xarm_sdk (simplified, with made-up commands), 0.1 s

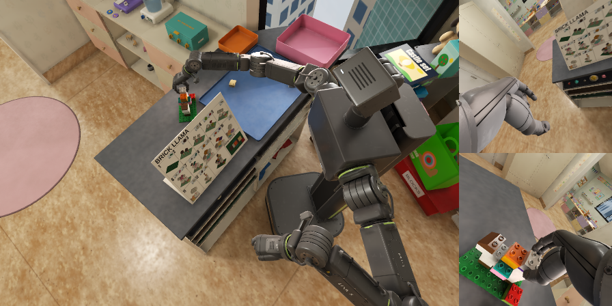R 620 -526 120, 2 0 -100, 100 -5 2, 26, tips 13 18 105, 21 56 106, 6 56 105, -9 35 47, -18 35 43. L 380 301 361, 0 0 -100, -97 26 0, 30, tips 13 -10 104, 12 -69 105, 5 -37 63, -8 -34 55, -17 -32 50. Base. Camera 454 389 1157, -2 -45 -89, -99 15 -6
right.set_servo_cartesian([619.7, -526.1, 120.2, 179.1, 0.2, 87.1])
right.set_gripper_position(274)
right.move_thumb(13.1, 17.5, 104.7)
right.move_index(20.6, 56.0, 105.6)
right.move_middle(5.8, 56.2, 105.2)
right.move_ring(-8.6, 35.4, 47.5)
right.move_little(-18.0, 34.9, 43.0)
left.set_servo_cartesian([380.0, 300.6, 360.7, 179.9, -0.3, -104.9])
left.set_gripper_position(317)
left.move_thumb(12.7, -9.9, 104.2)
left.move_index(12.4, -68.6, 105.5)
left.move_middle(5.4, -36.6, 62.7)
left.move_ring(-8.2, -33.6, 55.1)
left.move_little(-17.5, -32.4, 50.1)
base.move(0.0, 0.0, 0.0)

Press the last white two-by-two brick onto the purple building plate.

right.set_servo_cartesian([619.5, -525.5, 112.7, 179.4, 0.1, 87.1])
right.set_gripper_position(120)
right.move_thumb(15.7, 40.5, 98.6)
right.move_index(18.9, 44.8, 102.5)
right.move_middle(4.6, 45.1, 101.2)
right.move_ring(-8.3, 35.1, 47.6)
right.move_little(-17.6, 34.9, 42.9)
left.set_servo_cartesian([381.2, 299.9, 360.7, 179.9, -0.3, -104.9])
left.set_gripper_position(318)
left.move_thumb(12.1, -9.9, 104.9)
left.move_index(12.4, -68.7, 105.5)
left.move_middle(5.4, -36.6, 62.8)
left.move_ring(-8.2, -33.7, 54.5)
left.move_little(-17.2, -32.5, 50.2)
